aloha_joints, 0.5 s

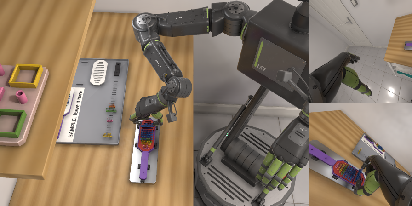R joints 80 48 -88 118 48 -106 115, 464 -243 57, 0 0 -100, 66 -75 0, 23, tips 16 20 106, 16 73 108, 6 43 70, -10 41 62, -22 39 56. L joints 117 49 -76 105 85 -98 56, 464 200 351, 0 0 -100, -100 0 0, 96, tips 15 12 123, 21 -106 124, 4 -106 125, -13 -107 122, -28 -104 102. Torso joints 342. Base. Camera 938 279 1087, -43 -44 -79, -70 71 -1
[2.044, 0.846, -1.322, 1.838, 1.492, -1.715, 0.972, 1.00, 0.015, 0.012, 0.123, 0.021, -0.106, 0.124, 0.004, -0.106, 0.125, -0.013, -0.107, 0.122, -0.028, -0.104, 0.102, 1.404, 0.841, -1.538, 2.063, 0.845, -1.843, 2.003, 0.24, 0.016, 0.020, 0.106, 0.016, 0.073, 0.108, 0.006, 0.043, 0.070, -0.010, 0.041, 0.062, -0.022, 0.039, 0.056, 0.342, 0.000, 0.000, 0.000]

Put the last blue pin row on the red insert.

[2.043, 0.847, -1.322, 1.838, 1.492, -1.715, 0.972, 1.00, 0.015, 0.012, 0.123, 0.021, -0.106, 0.124, 0.004, -0.106, 0.125, -0.013, -0.107, 0.122, -0.028, -0.104, 0.102, 1.372, 0.843, -1.550, 2.059, 0.809, -1.817, 2.021, 0.23, 0.016, 0.021, 0.106, 0.016, 0.071, 0.107, 0.006, 0.043, 0.070, -0.010, 0.041, 0.062, -0.021, 0.039, 0.057, 0.342, 0.000, 0.000, 0.000]
